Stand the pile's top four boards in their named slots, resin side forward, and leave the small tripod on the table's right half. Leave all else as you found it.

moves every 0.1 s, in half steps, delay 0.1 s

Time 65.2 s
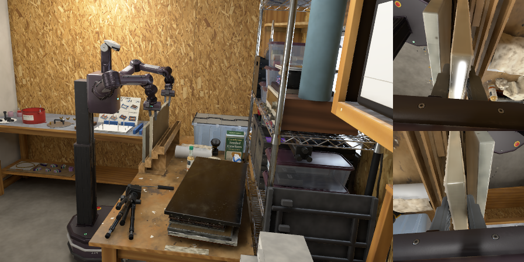C515 R432622769503594534401500510022e382548686 L444622891496594466600500490022e371546927

R494522498 L494522498
R494514498 L494514498500500500500
R494504498 L494502498
hold
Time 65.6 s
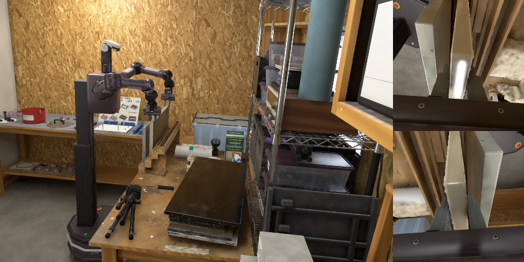C515 R432628769503594534401500510022e383549686 L444629892496594466600500490022e372549928

hold
hold
R496504496502500500512 L496496494502500500512
R496502496 L494494494
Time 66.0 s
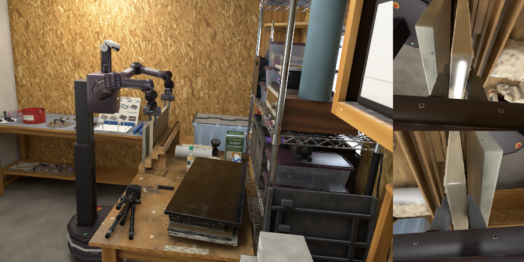C515 R432628769503594534401500510022e384549686 L444629892496594466600500490022e372549928

hold
R496500496 L496492494
hold
R496496496 L494494498
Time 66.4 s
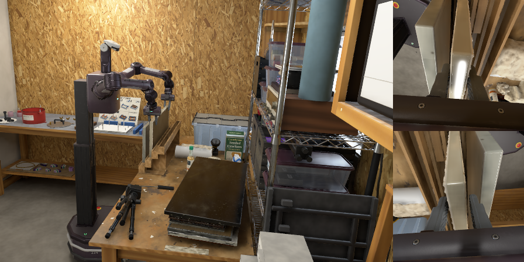C515 R432628769503594534401500510034e383549686 L444628891497594466599500490034e373549928

R496488498 L494490500
R498478500 L496480502
R498460502 L498462502
R498446500 L498448502
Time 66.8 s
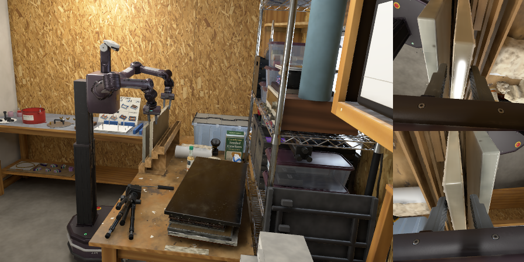C515 R432625768503594534401500510034e382548686 L444625891497594466600500490034e372548927

R496442498 L496442500
R496446498e496476510 L496444498
R498466500 L496464498
hold
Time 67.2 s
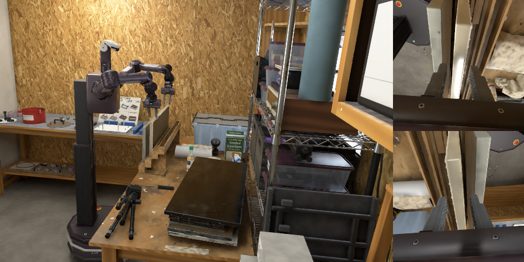C515 R432613769504594534401500510034e381545687 L444613891497594466600500490034e371544926

hold
hold
hold
R496498498
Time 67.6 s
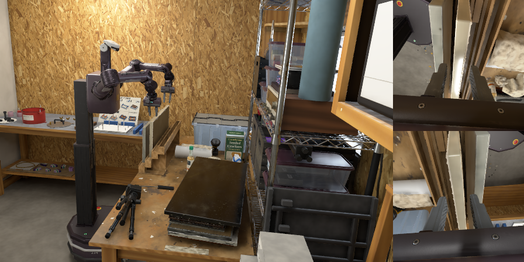C515 R432613769503594534401500510034e381545687 L444613891496594466600500490034e372544926

R496498496 L498498498
R498500496 L498498496
hold
hold
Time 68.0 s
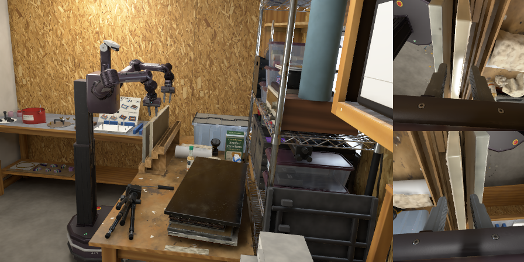C515 R432613768503594534401500510034e381545687 L444613891496594466600500490034e372544926

R498498498
L498498498
B500499500
B501495499
B502490498
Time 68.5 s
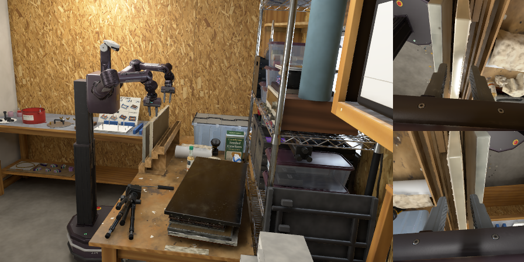C515 R432613768503594534401500510034e381545686 L444613890496594466600500490034e372544925

B504484496
B505479495
B506473494
B506468493
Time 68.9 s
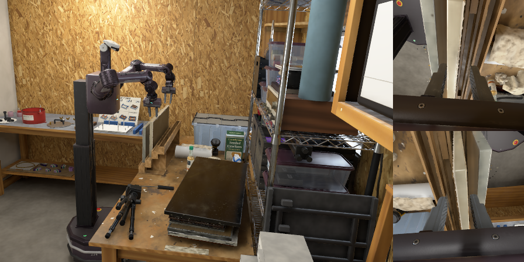C515 R434613759504594534401500511034e381545676 L447613881496594466599500489034e377544915

L496498498 B507464492
B509460491
B510456490
B510451490
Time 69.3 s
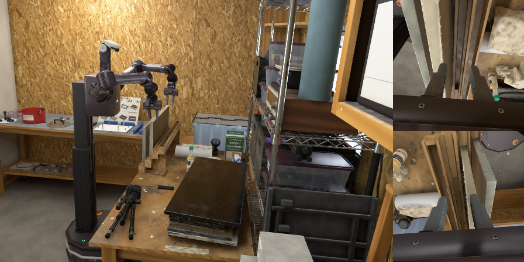C515 R436613740505594534401500514034e382545657 L453613861495594466599500486034e384544896

B511448489
B512445488
B512442487
B512439487
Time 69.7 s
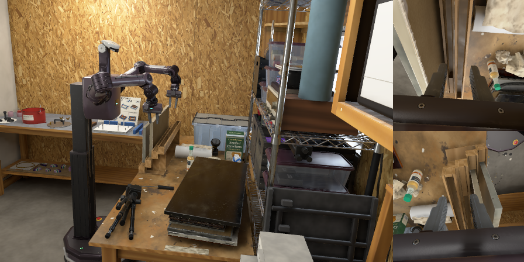C515 R440613712506594534402500517034e382545631 L461613833494594467598500483034e393544870

B513437486
B513436486
B513435486
B513434485
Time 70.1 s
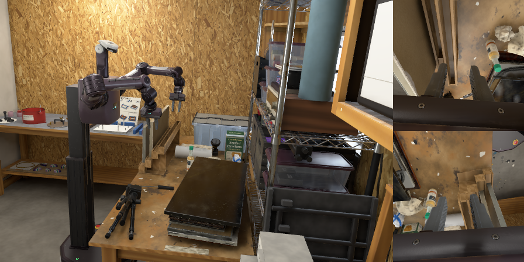C515 R443613679507594534402500522034e382545600 L469613799492594467598500478034e403544839

B514434485
B514435486
B514435486
B513436486
